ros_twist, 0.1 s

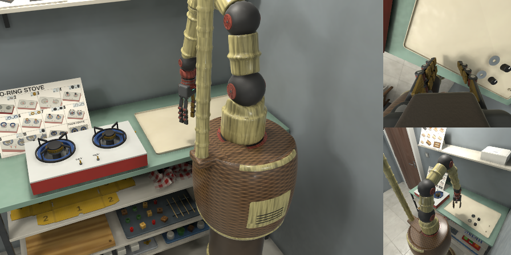R 468 28 137, -1 0 -100, 52 -86 -1, 60. Base. Camera -943 639 1079, 76 -34 -55, -40 -92 1

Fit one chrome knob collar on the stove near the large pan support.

twist: {linear: {x: -0.005, y: -0.233, z: -0.031}, angular: {x: -0.01, y: 0.01, z: -0.18}}
gripper: {position: 0.060}
cmd_vel: {linear: {x: 0.000, y: 0.000}, angular: {z: 0.00}}
